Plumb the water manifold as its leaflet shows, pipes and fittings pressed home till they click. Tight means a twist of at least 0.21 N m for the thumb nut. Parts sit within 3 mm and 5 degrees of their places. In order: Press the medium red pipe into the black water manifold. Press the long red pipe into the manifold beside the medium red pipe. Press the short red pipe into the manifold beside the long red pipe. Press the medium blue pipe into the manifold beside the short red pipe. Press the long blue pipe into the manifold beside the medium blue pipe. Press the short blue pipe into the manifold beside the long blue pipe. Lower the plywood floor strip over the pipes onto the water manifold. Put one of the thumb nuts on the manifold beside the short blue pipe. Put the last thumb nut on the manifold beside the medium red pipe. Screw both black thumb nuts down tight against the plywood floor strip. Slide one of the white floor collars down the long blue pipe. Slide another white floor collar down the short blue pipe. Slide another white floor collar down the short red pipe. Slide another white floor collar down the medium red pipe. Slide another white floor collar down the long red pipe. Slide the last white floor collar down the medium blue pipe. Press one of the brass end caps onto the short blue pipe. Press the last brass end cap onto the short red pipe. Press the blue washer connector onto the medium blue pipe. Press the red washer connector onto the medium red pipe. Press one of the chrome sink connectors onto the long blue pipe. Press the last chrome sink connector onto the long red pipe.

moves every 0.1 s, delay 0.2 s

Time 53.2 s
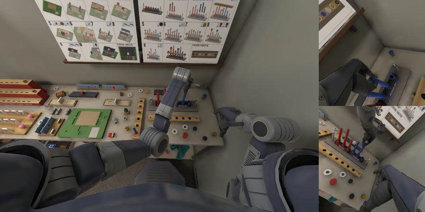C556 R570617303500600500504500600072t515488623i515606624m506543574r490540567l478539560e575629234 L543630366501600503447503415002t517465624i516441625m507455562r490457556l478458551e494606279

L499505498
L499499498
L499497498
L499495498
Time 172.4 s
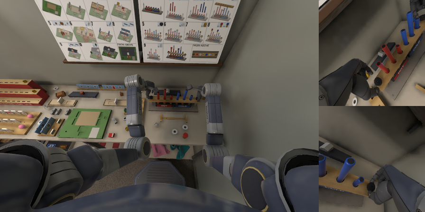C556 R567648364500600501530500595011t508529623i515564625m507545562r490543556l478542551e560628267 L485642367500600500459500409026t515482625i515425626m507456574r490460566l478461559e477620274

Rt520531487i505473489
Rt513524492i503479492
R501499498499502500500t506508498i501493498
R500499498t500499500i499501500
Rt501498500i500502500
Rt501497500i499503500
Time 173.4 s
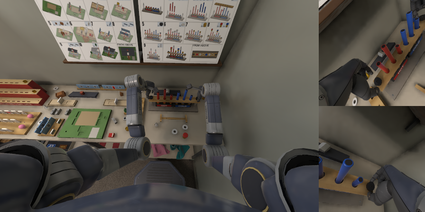C556 R567648364500600500532500595018t509524623i515569625m507545562r490543556l478542551e560628268 L485642368500600500459500409026t515482625i515425626m507456574r490460566l478461559e476620274

Rt503499500m500500506l500500503
Rm500500505r500500503l500500503
Rr500500502l500500502
R500498499t501500500m500500502r500500502
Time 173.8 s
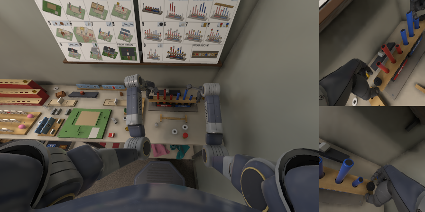C556 R567648364500600500532500595026t514519624i515575625m507544571r490540563l478540556e560628268 L485642368500600500459500409026t515482625i515425626m507456574r490460566l478461559e477620274

R500497499l500500501
R499496499r500500501l501500501
R499494499
R499490499
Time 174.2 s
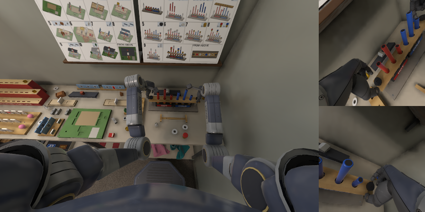C556 R567647364500600500532500595026t515519624i515575625m507544574r490541565l478540558e560628268 L485642368500600500459500409026t515482625i515425626m507456574r490460566l478461559e476620274

R500487499l500499501
R500487499
R500492499
R499497499
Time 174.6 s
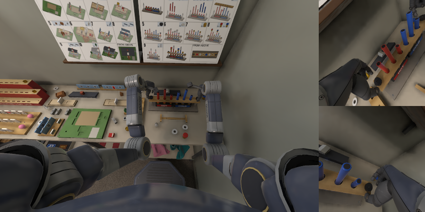C556 R567643364500600500532500595026t515519624i515575625m507544574r490540566l479539559e561627270 L485642368500600500459500409026t515482625i515425626m507456574r490460566l478461559e476620274

hold
hold
L499499499500485500500t500498500i500501500
L499499499500470500500t500494499i500506499m500500499e512500488
L500500498500465500500t500498500i500501500m499500500
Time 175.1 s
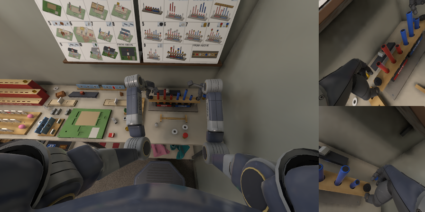C556 R567642364500600500532500595026t515519624i515575625m507544574r490540566l479539559e561627270 L485642368500600500462500407026t515482625i515425626m507456574r490460566l478461559e477621273

L501499499500464500500t500495499i500505499
L500499500500464500500t500501500i500499500m500500501
L500500499501467501500
L501505498501480501500
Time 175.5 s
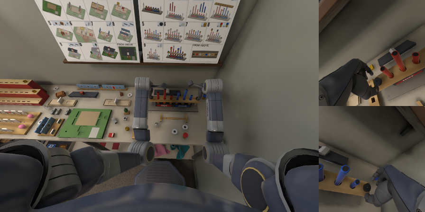C556 R567642364500600500532500595026t515519624i515575625m507544574r490540566l479539559e561627270 L485642368501600499515499401019t515477624i515429625m506456574r490460566l478461559e483619270

L501510498
L500512499
L499511499
L499507499
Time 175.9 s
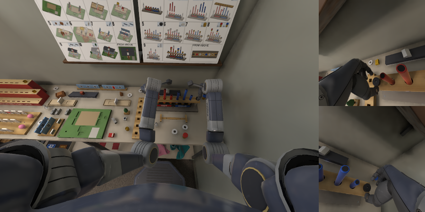C556 R567642364500600500532500595026t515519624i515575625m507544574r490540566l479539559e560627270 L485645367500600501539501408021t515479624i515428625m506456574r490460566l478461559e484619269

L499503499
hold
hold
hold
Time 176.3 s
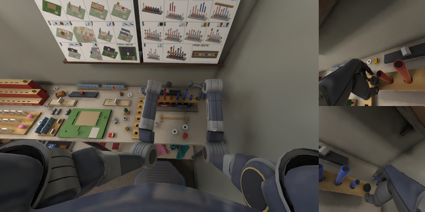C556 R567642364500600500532500595026t515519624i515575625m507544574r490540566l479539559e561627270 L485648367500600500538500408021t515479624i515428625m506456574r490460566l478461559e483619268

L500500498499499500500t500496500i500504500
L500501498
Lt500496500i500504500
Lt500497500i500504500
Lt500497500i500504500
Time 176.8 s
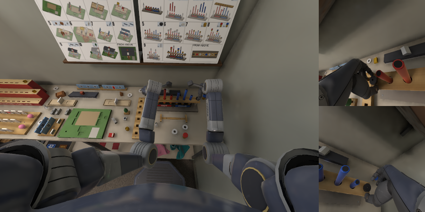C556 R567642364500600500532500595026t515519624i515575625m507544574r490540566l479539559e561627270 L485648367500600499539500408015t515474624i515432625m506456574r490460566l478461559e484619268

Lt500497500i500504500
Lt500496499i500505499
Lt501484496i502516495m500500497r500500498l501500498
Lt502473490i504527489r500500497
L499499499500501499500t503470488i505530487m500500497r500500497l501500497
L499499499500508500500t503469488i506530487m500500497r500500497
L498499499500515500500m500500497r500500497l500500498
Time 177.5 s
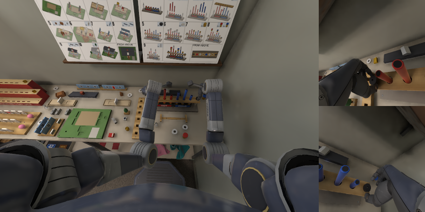C556 R567642364500600500532500595026t515519624i515575625m507544574r490540566l479539559e561627270 L485648367500600499538499408010t516471624i515435625m506456571r490460563l479461557e483619268

L498499499501518500500t500477492i504523492m500500497r500500497l500500498
L499499499501519499500m500500497r500500497l500500498
L499499499500519499500t499476491i504524491m500500497r500499497l500499498e496502501
L500499499500518500500t498473490i505528489m500500497l500499498
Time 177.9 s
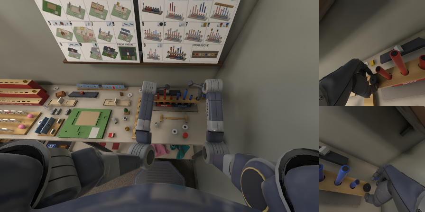C556 R567642364500600500532500595026t515519624i515575625m507544574r490540566l479539559e561627270 L485648367500600500514500401010t519471624i515435625m507456567r490460560l479460554e480622268

L500499499500511500500t497471488i506530487m500500497l500499498
Lt496471488r499499498
L500499499t495471488m500499498l500499499
Lt494471488i506531486r500499499l500499499
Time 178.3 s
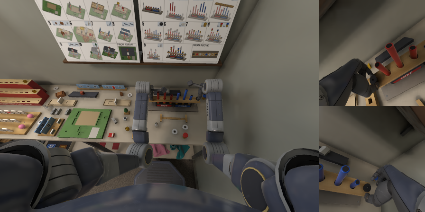C556 R567642364500600500532500595026t515519624i515575625m507544574r490540566l479539559e561627270 L485648367500600499497500400009t521470624i515435625m507456564r490459557l478459552e479622268

L500499499500502500500
L500499499500509500500r500498499
L500499499500515500500
L500499499500511500500t493471488
Lt491472488
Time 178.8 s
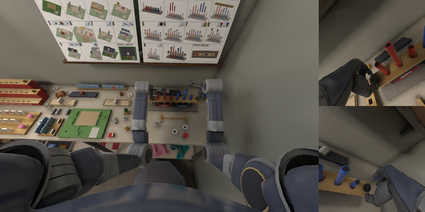C556 R567642364500600500532500595026t515519624i515575625m507544574r490540566l479539559e561627270 L485648367500600499489499401010t522470624i515435625m507455563r490457556l478458551e478622269

hold
hold
Lt497479492i504523491
Lt498493498i501508498
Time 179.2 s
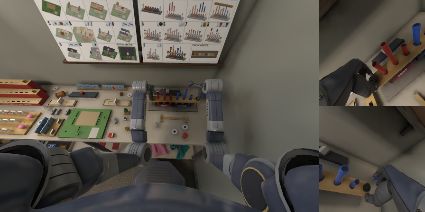C556 R567642364500600500532500595026t515519624i515575625m507544574r490540566l479539559e560627270 L486648367500600499482499402009t518470624i515436625m507455563r490457555l478458551e477622269

Lt500501500i500499500
L496499499500500500500t499502500i500498500
L496499499t499503500i500497500
Lt499504500i500497500
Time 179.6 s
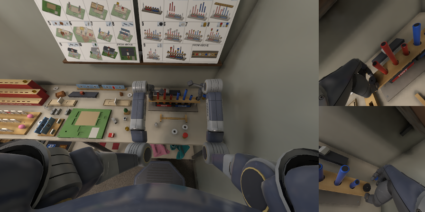C556 R567642364500600500532500595026t515519624i515575625m507544574r490540566l479539559e560627270 L486648367500600500482500402011t520471624i515435625m507455563r490457555l478458551e477622269

Lt497506500i500495500m500501505r500502504l500502504
Lt497505500m500501506l500501503
Lt497503500i500498500m500500506r500502507l501502505
Lm500500506r500500504l500500503
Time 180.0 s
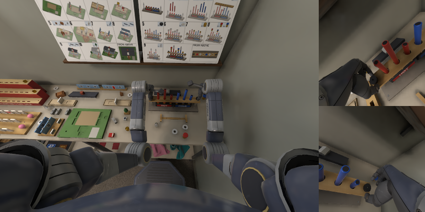C556 R567642364500600500532500595026t515519624i515575625m507544574r490540566l479539559e561627270 L485648367500600499482499402019t518477624i515429625m507456565r490458558l478460553e477622269

Lm500500505r500500504l500500503
Lm500500502l500500502
Lm500500502r500500502
Lr500500502l501500501
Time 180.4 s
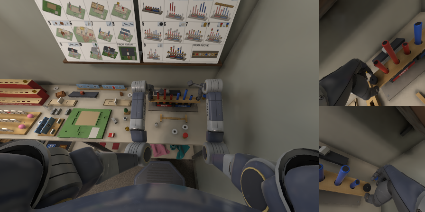C556 R567642364500600500532500595026t515519624i515575625m507544574r490540566l479539559e561627270 L485648367500600499482499402021t516479624i515428625m507456573r490459564l478460557e477622269

Ll501500501
Lr500501501
Ll500501501
L499499499500496500500
L499499499500477500500
L500499499500461500500
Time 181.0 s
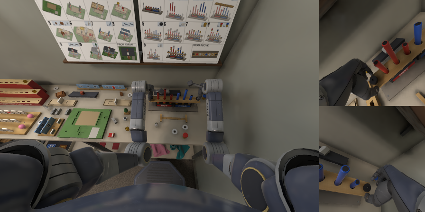C556 R567642364500600500532500595026t515519624i515575625m507544574r490540566l479539559e561627270 L485648367500600499483499401021t516479624i515428625m507456574r490460566l479461559e477622269

L501499499501472500500
L501500499501490500500
L500501499500498500500
hold
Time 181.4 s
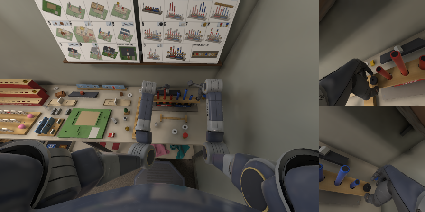C556 R567642364500600500532500595026t515519624i515575625m507544574r490540566l479539559e560627270 L485648367500600500522500403021t516479624i515428625m507456574r490460566l479461560e481621268

L499499499
hold
Lt499497500i500503500
L499499499t499496500i500504500
L499498499i500504500
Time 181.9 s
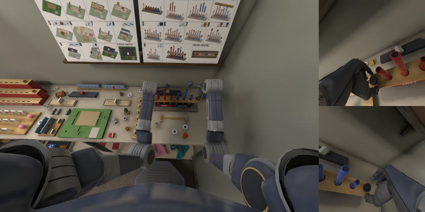C556 R567642364500600500532500595026t515519624i515575625m507544574r490540566l479539559e561627270 L485648367500600500523500403020t515478624i515429625m507456574r490460566l479461560e481621268

Lt500497500i500504500
L499499499t500497500i500504500
Lt500497500i500504500
Lt500497500i500499500
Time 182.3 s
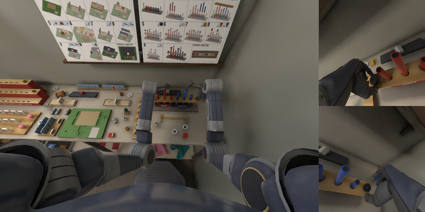C556 R567642364500600500532500595026t515519624i515575625m507544574r490540566l479539559e561627270 L485647367500600500523500403013t515474624i515434626m507456574r490460566l479461560e482621268

Lt501495499i501506498
L499500499500501501500t502483495i503519494m500500497r500500497l500499498
Lt503473490i505529489l501500497
L499499499500501500500t503471488i505530487m500500497r500500497l501499497
L499499499500507499500t503470488i506530487m500500497r500500497l501499498
L499499499500515500500m500500497r500500497l501500498
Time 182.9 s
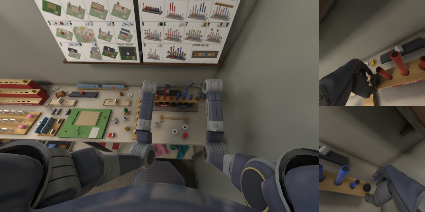C556 R567642364500600500532500595026t515519624i515575625m507544574r490540566l479539559e561627270 L485648367499600500521500402010t515472624i515436625m507456571r490460563l479461557e481621268

L498499499501518500500m500500497r500500497l500500498
L499499499501519499500m500500497r500500497l500500498
L499499499500519500500
L500499500500518500500t497471489m500500497r500499498l500499498e498498506
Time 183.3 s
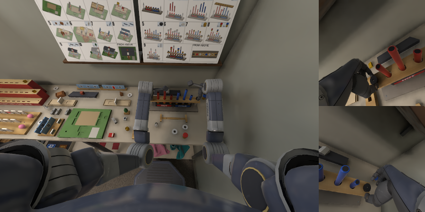C556 R567642364500600500532500595026t515519624i515575625m507544574r490540566l479539559e561627270 L485648367500600500500500400010t519471624i515436625m507456568r490460560l479460554e478622268

L500499499500511499500
Lt493471489m500499497r499499498l500499498
L501499499500501500500t492472489r499499499
Lt491472488l500499499
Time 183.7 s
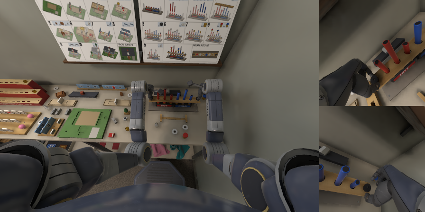C556 R567642364500600500532500595026t515519624i515575625m507544574r490540566l479539559e561627270 L485648367500600500480500402009t523470624i515436625m507456564r491459558l479459552e477622269

L501499499500502500500t490472488i506531486r500498499
L500499499500509500500
L500499499500515500500
L501499499500511500500t489472488
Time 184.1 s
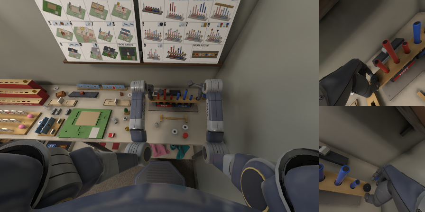C556 R567642364500600500532500595026t515519624i515575625m507544574r490540566l479539559e561627270 L485648367500600500479500402010t523470624i515436625m507455563r490458556l478458551e477622270

L498499500500504500500
hold
hold
Lt497479493i505524491
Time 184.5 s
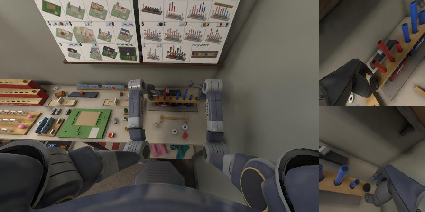C556 R567642364500600500532500595026t515519624i515575625m507544574r490540566l479539559e560627270 L485648367500600500465500406009t520470624i515436625m507455563r490457556l478458551e476622271

Lt497493498i502508498
Lt500501500i499499500
Lt500502500i496496500
Lt500503500i498496500
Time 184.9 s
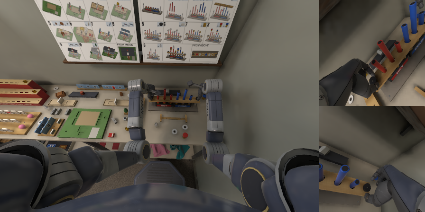C556 R567642364500600500532500595026t515519624i515575625m507544574r490540566l479539559e560627270 L486648367500600500465500406010t520471624i519437625m507455563r490457556l478458551e476622272

Lt499503500i498496500
L497500499t496506500i499494500m500501505r500500503l501502502
Lt495505500i499496500m499501506r500501504l500501503
Lt496503500m499500506r500502507l500502506
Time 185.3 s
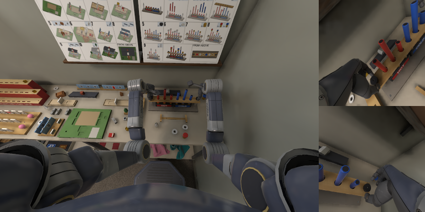C556 R567642364500600500532500595026t515519624i515575625m507544574r490540566l479539559e561627270 L485647368500600500465500406017t521475624i515431625m507455563r490457556l478458551e476622272

Lm500500506l500501503
Lt499499500m500500505r500499503
Lt499499500m500501503r500500502l500500502
Lm500500502
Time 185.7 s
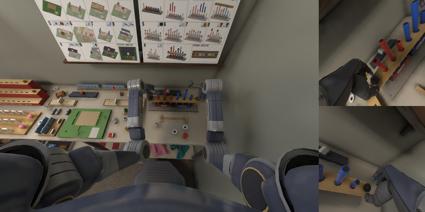C556 R567642364500600500532500595026t515519624i515575625m507544574r490540566l479539559e561627270 L485648368500600500465500406022t516479624i515428625m506456571r490459563l478460556e476622272

hold
Lr500501501l501500502
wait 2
R496492495500497500500t500501500i500498500 L500490499t500509500i500491500
R491484489500494500500t501509499i501490498m500500499r500500499l500501499 L499481499t500511500i500489500
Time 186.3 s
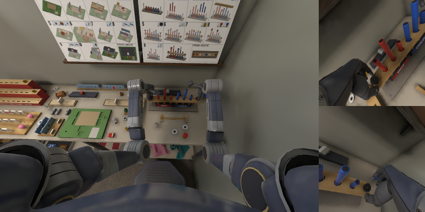C556 R567642364500600500532500595026t515519624i515575625m507544574r490540566l479539559e561627270 L485648368500600500465500406021t515478624i515428625m507457574r490460566l479461559e476622271

R484480481500489500500t500502500i500497500m499500500r500500501l501500500 L494479501i500491500
R477480474500484500500t501510499i501491499m500500498r500500499l500500499 L488483505
R471483472500482500500t500498501i500503501m500500501r500500501l500500501 L476492511500501499500
R468486474500482500500 L465501518499502498500
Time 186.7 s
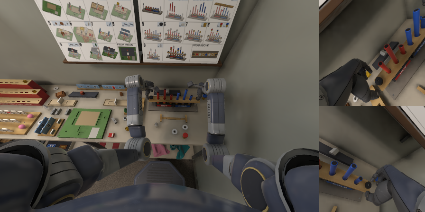C556 R561634357500600500517500599017t515524624i516569625m506544573r490540566l479539559e560628268 L482640369500600500465500406037t515489624i515417625m506456574r490460566l479461560e477620275

R465488476500481500500i499505501 L459508521499502497500
R463490478499481500500i499502500 L459511521499502497500e487489525
R461492481499482500500 L459514521500501497500e486488525
R459495484500482500500 L460517521500501498500
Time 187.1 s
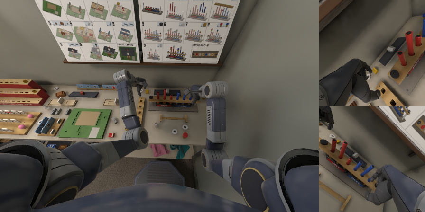C556 R548629347500600501492499600021t515522624i515572626m506544574r490540566l478539560e559629264 L468642377503600498463499407037t515489624i515417625m506456574r490460566l479461560e474617283

R459497489500481501500 L461520519500502498500
R458499494499481501500 L462521519500502498500
R457501499500482500500 L464524519500501498500
R458503504500482500500 L467526517500501498500
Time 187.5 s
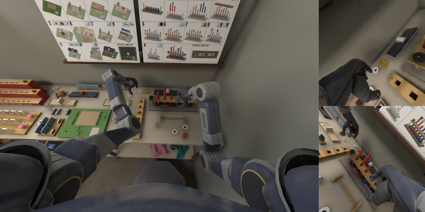C556 R527627342500600500460500592021t515522625i515572625m506544574r490540566l478539560e557629266 L449652387507600497460500408037t515489624i515417625m506456574r490460566l479461560e462610297

R460505509500482500500 L476525511500501499500
R461507513500482501500 L487523506
R463508517500482501500 L496517502
R466509520501482501500 L500510499
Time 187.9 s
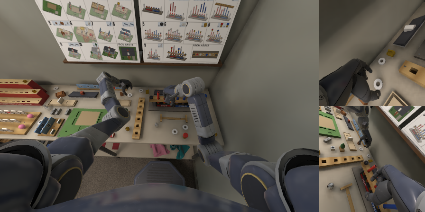C556 R509630346501600500436501577021t515522625i515572625m506544574r490540566l478539560e556626273 L438663393510599495458500409037t515489624i515417625m506456574r490460566l479461560e451605303

R468510523501482501500 L501504498
R470512526501482501500 L501501499500500500500
R473512528501482501500
R477513527500484501500 L500499499
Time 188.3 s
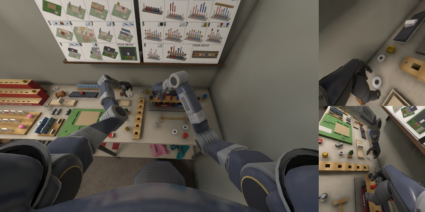C556 R494635356501600500417501556021t515522625i515572625m506544574r490540566l478539560e552619285 L438666393509599496458500409037t515489624i515417625m506456574r490460566l479461560e450605303

R483514522500490501500
R489514516501495501500
R495513508
R500511501
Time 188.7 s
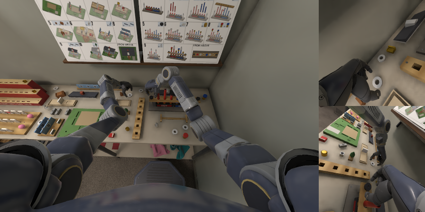C556 R486641366500600499409501541021t515522625i515572625m506544574r490540566l478539560e548611294 L438666393509599496458500409037t515489624i515417625m506456574r490460566l479461560e450605303

hold
R502501499
hold
hold
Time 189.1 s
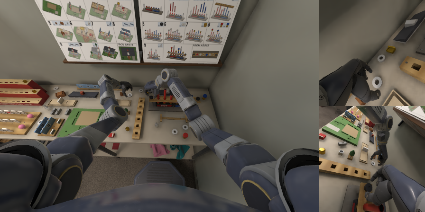C556 R485644367500600500409500541021t515522625i515572625m506544574r490540566l478539560e547611294 L438666393509599496458500409037t515489624i515417625m506456574r490460566l479461560e450605303

hold
hold
L501498498
R502499499
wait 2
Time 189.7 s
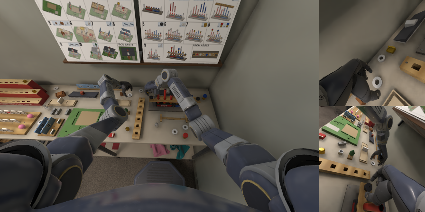C556 R486644367500600500409500541021t515522625i515572625m506544574r490540566l478539560e547611294 L438666393509599496458500409037t515489624i515417625m506456574r490460566l479461560e450605303

hold
R501505499t500506500i500495500
R500510499
R500508498t500506500i500495500
R500503499t500505500i500495500
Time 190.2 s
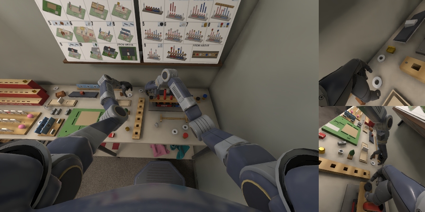C556 R486645367500600500409500541020t515523625i515571625m506544574r490540566l478539560e547611293 L438666393509599496458500409037t515489624i515417625m506456574r490460566l479461560e450605303

Rt500499500i500495500
Rt500506498i501494498r500500499
Rt502519494i503483494m500500497r500500497l500500498 L501499499
R501500499t503530489i505473489l501500497
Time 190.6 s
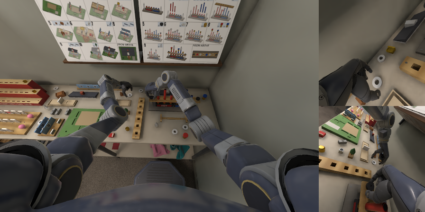C556 R486648367500600500409500541013t515527625i515566626m506544574r490540566l478539560e547612293 L438666393509599496458500409037t515489624i515417625m506456574r490460566l479461560e450605303

Rt504533487i505471488m500500497r500500497
Rt503531487i501471487m500500497r500500497l501501497
Rm500500497r500500497
R501499499500501500500t505531487m500500497r500500497l500500498
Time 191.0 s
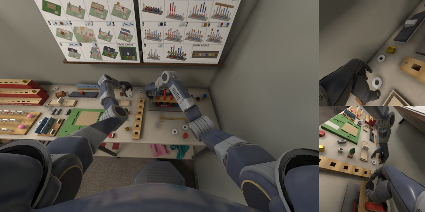C556 R485648367500600500409500541010t515529624i516565625m506544571r490540562l479540556e547612293 L438666393509599496458500409037t515489624i515417625m506456574r490460566l479461560e450605303

R501499500500508500500m500500497r500500497l500500498
R501499500501515500500
R501499499501519500500m500500497r500501497l500501498
R501499500500520500500
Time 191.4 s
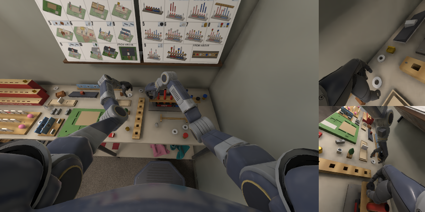C556 R486648367500600500414500551010t512529624i515565625m507544567r490540559l479540554e547614291 L438666393509599496458500409037t515489624i515417625m506456574r490460566l479461560e450605303

R501499501500520500500t511531488m500500497l500501498
R502499501501518500500t513531487m500501498r499501499
R502499501501512500500
R503499501t515532487i504473489r499502499
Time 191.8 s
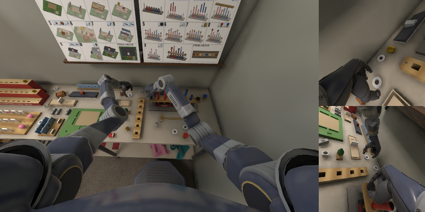C556 R485648367500600500431500572010t508529624i516564625m507544563r490541557l478541551e547617287 L438666393510599496458500409037t515489624i515417625m506456574r490460566l479461560e451605303

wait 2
Rt505517495i501486495
Rt499500500i500499500r500499500
Rt499499500i500501500
Rt500498500i500502500
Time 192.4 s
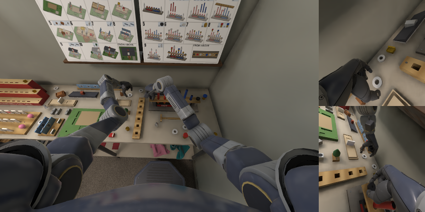C556 R485648366500600500434500575011t512529624i516564625m507545563r490543556l478541551e547617287 L438666393510599496458500409037t515489624i515417625m506456574r490460566l479461560e451605303

Rt500497500i500503500
Rt501493500i500506500m500499503r500499502l500499501
Rt502494500i499507500m500499506r500499506l501497503
Rt502497500i499504500m500500506r500500505l501498505
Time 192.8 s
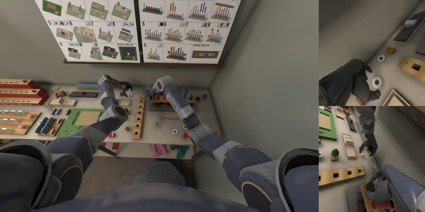C556 R486648367500600500434500575016t512525624i516568625m507545563r490542556l478541551e546617286 L438666393509599496458500409037t515489624i515417625m506456574r490460566l479461560e450605303

Rt502500500i499500500m500500506r500500503
Rm500500505r500500502l500499503
Rr500500502l500500502
Rr500500502
